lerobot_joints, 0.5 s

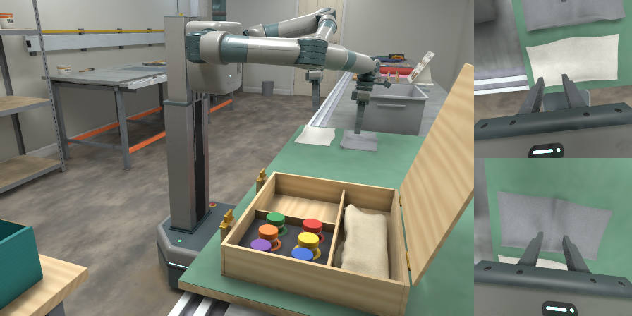R joints 90 9 -101 72 -85 80 -120, 679 0 48, -4 0 -100, 3 -100 0, 46. L joints 108 25 -112 123 -88 70 -83, 491 76 110, 7 0 -100, 2 -100 0, 42. Torso joints 668. Base. Camera 688 -1529 447, -32 88 -35, 94 34 1
{"right_j1.pos": 90.0, "right_j2.pos": 9.4, "right_j3.pos": -100.8, "right_j4.pos": 71.5, "right_j5.pos": -84.8, "right_j6.pos": 80.5, "right_j7.pos": -119.9, "right_grip.pos": 36, "left_j1.pos": 107.7, "left_j2.pos": 25.1, "left_j3.pos": -111.9, "left_j4.pos": 123.1, "left_j5.pos": -88.3, "left_j6.pos": 70.1, "left_j7.pos": -83.3, "left_grip.pos": 33, "t1.pos": 668.4, "forward.pos": 0.0, "left.pos": 0.0, "turn_left.pos": 0.0}

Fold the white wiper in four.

{"right_j1.pos": 91.8, "right_j2.pos": 11.5, "right_j3.pos": -99.9, "right_j4.pos": 80.2, "right_j5.pos": -81.8, "right_j6.pos": 83.0, "right_j7.pos": -113.8, "right_grip.pos": 36, "left_j1.pos": 102.4, "left_j2.pos": 13.2, "left_j3.pos": -114.6, "left_j4.pos": 125.1, "left_j5.pos": -101.3, "left_j6.pos": 68.6, "left_j7.pos": -65.7, "left_grip.pos": 33, "t1.pos": 668.2, "forward.pos": 0.1, "left.pos": 0.0, "turn_left.pos": 0.0}
